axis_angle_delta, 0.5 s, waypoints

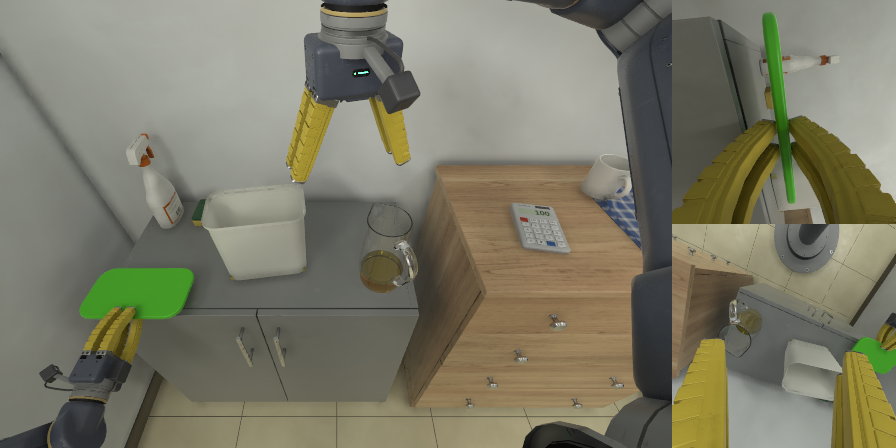R 429 -123 1249, 0 0 -100, -5 100 0, 110. L 556 349 848, 97 -25 7, -7 2 100, 10. Camera 99 -20 1487, 68 -18 -71, -25 -97 0

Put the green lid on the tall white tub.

left position: -0.6 -0.1 2.9; gripper: 0.1
